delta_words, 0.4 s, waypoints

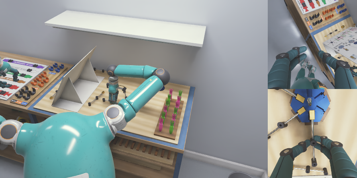R -125 923 1085, 0 100 0, -31 0 -95, 6, tips 0 -12 144, 12 11 146, -12 11 146. L -636 648 919, -8 91 40, 75 -20 62, 30, tips 0 24 146, 12 -23 147, -12 -23 147. Base. Camera 975, 0 60 80, 100 0 0

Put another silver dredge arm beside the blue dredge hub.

R right 1 down 7 away 4 tipnear 3 cw 1 tipleft 1 close 6t500520490i500483492m500484493 L open 1t500500500i500500500m500500500
